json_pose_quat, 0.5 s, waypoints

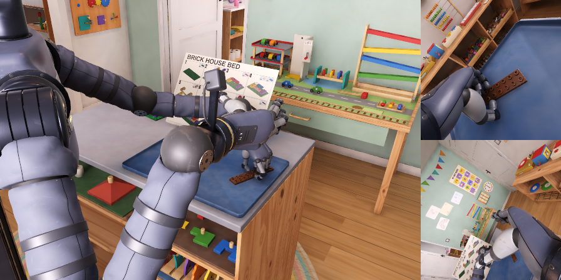R 442 -242 1174, 40 92 3, 90 -39 -19, 96, tips 15 -12 123, 21 106 124, 4 106 125, -13 107 122, -28 104 102. L 640 32 779, 0 0 -100, -17 98 0, 16, tips 17 -25 106, 17 -67 107, 7 -44 73, -10 -40 65, -21 -39 59. Base. Camera 123 -782 1421, 36 80 -47, 92 -40 2
{"right": {"position": [0.442, -0.242, 1.174], "rotation": [0.448, -0.617, -0.325, -0.559], "gripper": 0.096, "thumb": [0.015, -0.012, 0.123], "index": [0.021, 0.106, 0.124], "middle": [0.004, 0.106, 0.125], "ring": [-0.013, 0.107, 0.122], "little": [-0.028, 0.104, 0.102]}, "left": {"position": [0.640, 0.032, 0.779], "rotation": [0.001, -0.087, 0.996, -0.001], "gripper": 0.016, "thumb": [0.017, -0.025, 0.106], "index": [0.017, -0.067, 0.107], "middle": [0.007, -0.044, 0.073], "ring": [-0.010, -0.040, 0.065], "little": [-0.021, -0.039, 0.059]}, "base": [0.000, 0.000, 0.000]}

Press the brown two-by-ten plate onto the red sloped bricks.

{"right": {"position": [0.443, -0.242, 1.174]}, "left": {"position": [0.640, 0.033, 0.790], "rotation": [0.000, -0.087, 0.996, 0.000], "gripper": 0.001, "thumb": [0.018, -0.035, 0.102], "index": [0.019, -0.056, 0.102], "middle": [0.007, -0.044, 0.067], "ring": [-0.010, -0.040, 0.059], "little": [-0.020, -0.039, 0.054]}}
